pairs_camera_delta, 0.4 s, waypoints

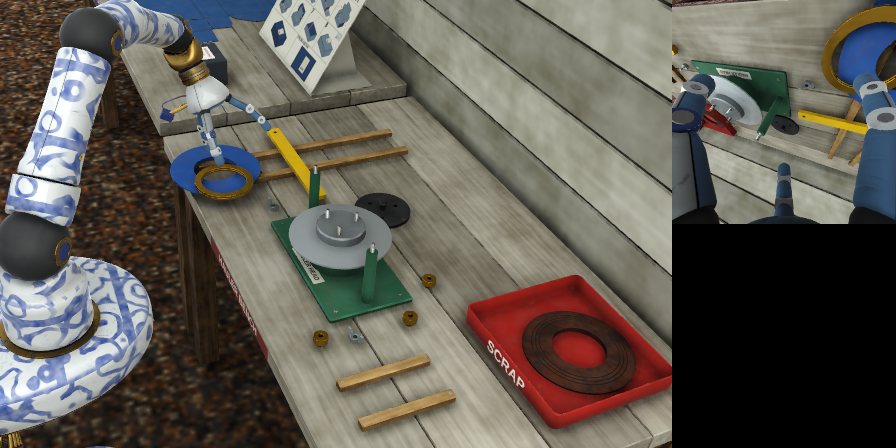R -220 -168 1657, 41 83 37, 18 -47 86, 142, tips 0 -82 146, 71 41 146, -71 41 146. Base. Camera 1063, 6 -79 -61

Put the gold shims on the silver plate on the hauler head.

position x=-27 y=+8 z=+80 rotation rx=+15.3 ry=+5.8 rz=+29.7 thumb thumb_x=+0 thumb_y=+0 thumb_z=+0 index index_x=+0 index_y=+0 index_z=+0 middle middle_x=+0 middle_y=+0 middle_z=+0
